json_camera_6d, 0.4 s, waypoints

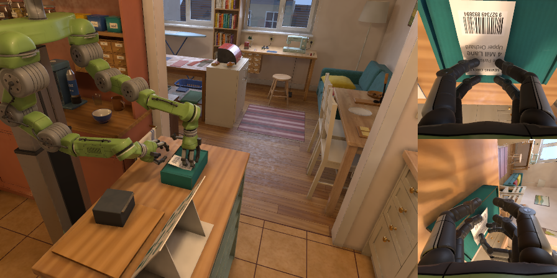R -215 62 1235, 43 9 90, 30 -95 -4, 19, tips 18 -17 146, 18 18 147, -18 18 146, -18 -18 147. L -82 107 1235, 0 86 50, 30 -48 82, 26, tips 19 21 146, 18 -22 146, -18 -20 146, -18 21 146. Base. Camera 808, 3 -86 -51
{"right": {"position": [-0.215, 0.062, 1.235], "rotation": [-0.854, -0.286, 0.435, 0.298, -0.954, -0.042], "gripper": 0.019, "thumb": [0.018, -0.017, 0.146], "index": [0.018, 0.018, 0.147], "middle": [-0.018, 0.018, 0.146], "ring": [-0.018, -0.018, 0.147]}, "left": {"position": [-0.082, 0.107, 1.235], "rotation": [-0.953, -0.156, 0.260, 0.303, -0.477, 0.825], "gripper": 0.026, "thumb": [0.019, 0.021, 0.146], "index": [0.018, -0.022, 0.146], "middle": [-0.018, -0.020, 0.146], "ring": [-0.018, 0.021, 0.146]}, "base": [0.000, 0.000, 0.000]}

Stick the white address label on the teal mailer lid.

{"right": {"position": [-0.220, 0.056, 1.226], "rotation": [-0.854, -0.288, 0.434, 0.300, -0.953, -0.042], "gripper": 0.019, "thumb": [0.018, -0.017, 0.146], "index": [0.018, 0.018, 0.146], "middle": [-0.018, 0.018, 0.146], "ring": [-0.018, -0.018, 0.146]}, "left": {"position": [-0.085, 0.106, 1.237], "rotation": [-0.948, -0.164, 0.272, 0.317, -0.474, 0.821], "gripper": 0.033, "thumb": [0.018, 0.027, 0.149], "index": [0.018, -0.023, 0.148], "middle": [-0.018, -0.025, 0.148], "ring": [-0.018, 0.022, 0.146]}, "base": [0.000, 0.000, -0.001]}
